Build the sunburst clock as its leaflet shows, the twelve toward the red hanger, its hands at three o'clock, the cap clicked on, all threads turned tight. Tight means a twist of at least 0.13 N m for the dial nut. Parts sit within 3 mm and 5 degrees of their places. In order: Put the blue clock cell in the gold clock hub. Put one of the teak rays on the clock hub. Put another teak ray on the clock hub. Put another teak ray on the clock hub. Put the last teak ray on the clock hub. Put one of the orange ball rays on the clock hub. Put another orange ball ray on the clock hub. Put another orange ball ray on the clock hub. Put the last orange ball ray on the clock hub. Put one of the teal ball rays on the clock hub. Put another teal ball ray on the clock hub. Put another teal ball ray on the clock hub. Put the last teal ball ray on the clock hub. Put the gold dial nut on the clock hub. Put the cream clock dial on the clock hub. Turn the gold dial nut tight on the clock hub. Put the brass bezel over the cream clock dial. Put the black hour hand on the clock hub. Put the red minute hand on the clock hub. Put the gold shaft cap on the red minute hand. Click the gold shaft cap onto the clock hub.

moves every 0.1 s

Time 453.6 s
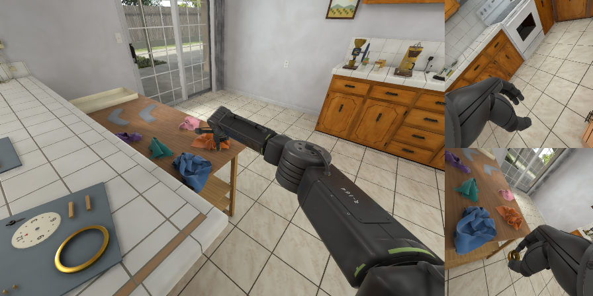C536 R492614410500600500500500600008t514526604i513555606m505538553r491536547l482535542e537567328 L309611130509599514583485554033t512484605i520439605m505438606r492466556l482467550e398562157 E482536

B499494435
L502499499 B499495443
B499496454
B499497466
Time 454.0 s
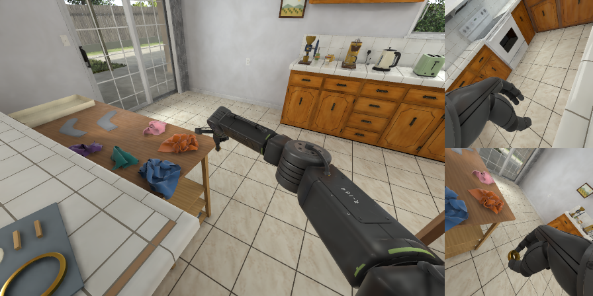C536 R492615409500600500500500600008t514526604i513555606m505538553r491536547l482535542e538567327 L309611130509599513583485554033t512484605i520439605m505438606r492466556l482467550e396562159 E482536

B500498480
hold
hold
hold
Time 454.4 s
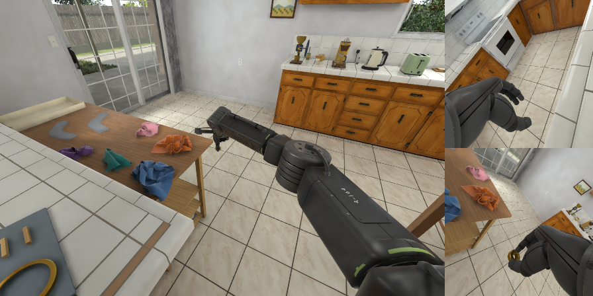C536 R492614409500600500500500600008t514526604i513555606m505538553r491536547l482535542e540567327 L309611130509599514583485554033t512484605i520439605m505438606r492466556l482467550e396562160 E482536

hold
hold
hold
E510500
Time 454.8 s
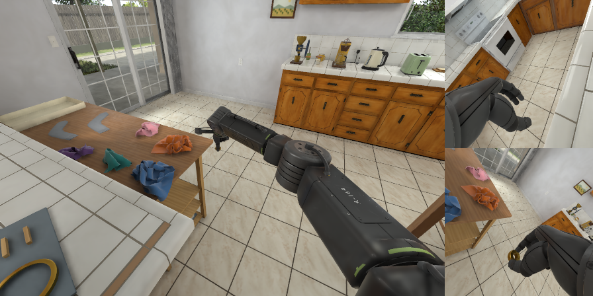C536 R492614410500600500500500600008t514526604i513555606m505538553r491536547l482535542e540567327 L309611130509599514583485554033t512484605i520439605m505438606r492466556l482467550e396562160 E482536

E534498
E566497
E599495
E625494
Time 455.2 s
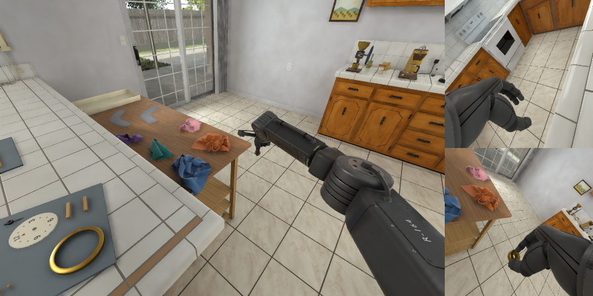C535 R545615403500600500529500596008t514526604i513555606m505538553r491536547l482535542e567567311 L288611189512599510595485527033t512484605i520439605m505438606r492466556l482467550e380562193 E499535

E641493
E645492
E637493
E616494
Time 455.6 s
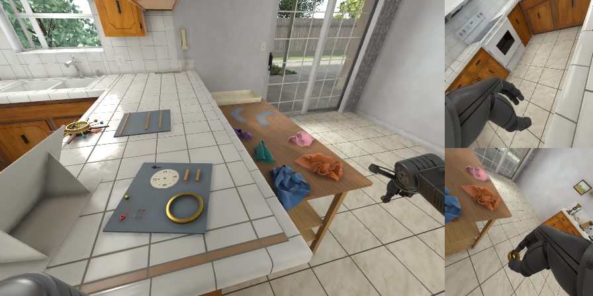C534 R636615345500600500579500562008t514526604i513555606m505538553r491536547l482535542e601568256 L303612317516599501593485468033t512484605i520439605m505438606r492466556l482467550e380563267 E534533

E586496
E550497
hold
hold
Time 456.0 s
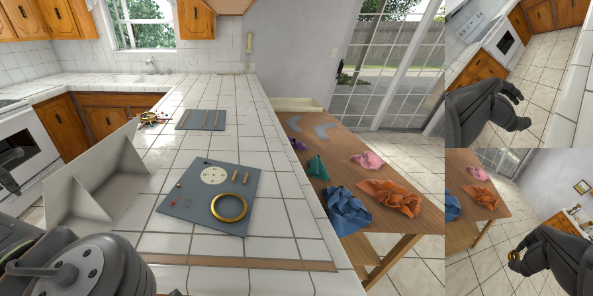C533 R659616310500600500591500542008t514526604i513555606m505538553r491536547l482535542e604568232 L328612359516599498584485447033t512484605i520439605m505438606r492466556l482467550e392563293 E547533

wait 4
Li500499500
Lt500506501i500491500m500496500r500500501
Lt500523499i499475497m500482499r499498515l501502505
Lt498537493i498464492m499465494r498476537l499492528
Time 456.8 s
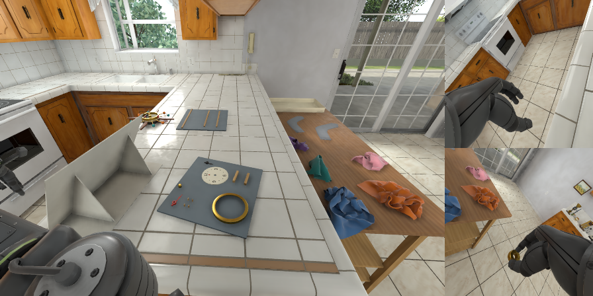C533 R659616310500600500591500542008t514526604i513555606m505538553r491536547l482535542e604568232 L329612360516599498583485447046t512490606i520430605m505433606r491467558l482468551e392563293 E548533

Lt499539486i498461485m498459487r495441537l495461538
Lt500528485r499429520l491430518
Li499486491m499485492r500444498l492434495
Lt501506494m500492495r502477493l496463485
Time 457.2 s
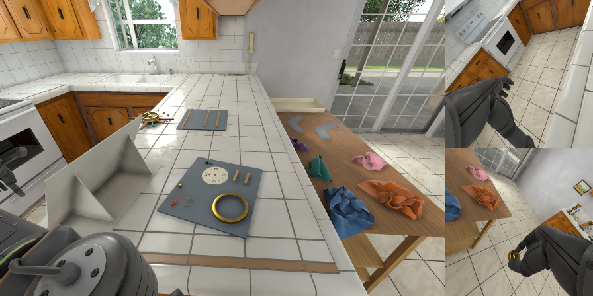C533 R659616310500600500591500542008t514526604i513555606m505538553r491536547l482535542e604568232 L329612360516599498583485447081t512529592i518392591m503393594r489400594l474408582e392563293 E548533

Lt501502497m500496497r501489493l501490491
L502496499l501495494
L508485501500502500500r500495497
L516471503500505501500
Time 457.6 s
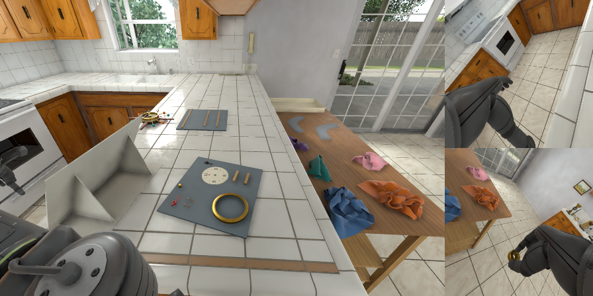C533 R659616310500600500591500542008t514526604i513555606m505538553r491536547l482535542e604568232 L329611360516599498583485446081t513531589i518390590m503390591r490389588l474395570e392562292 E548533

L525453506500508501500l500499499
L533440508501511501500
L537432510501512501500
L539429510501513501500e501463489
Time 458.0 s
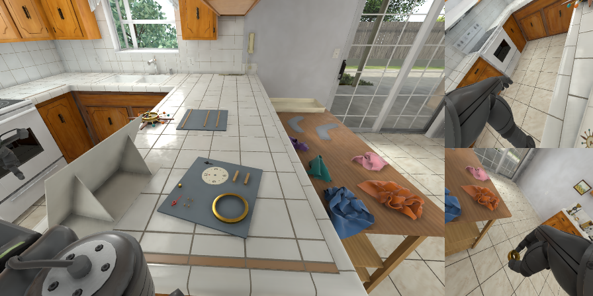C533 R659616310500600500591500542008t514526604i513555606m505538553r491536547l482535542e604568232 L338594363514599496577487438081t513531589i518390590m503389591r490389587l474394569e391554287 E548533

L540428510501513501500e504453494
L541429511500513501500e509448498
L544431512500513501500e512449501
L548435513501513500500e515451502
